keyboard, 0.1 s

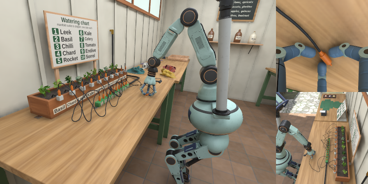R 93 418 1065, -13 99 -7, -12 -9 -99, 28, tips 0 -21 131, 19 11 132, -19 11 133. Base. Camera 418, 2 35 94, 100 -6 0

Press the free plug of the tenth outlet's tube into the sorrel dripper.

> x4 thumb 0 4 0 index -4 -2 0 middle 4 -2 0
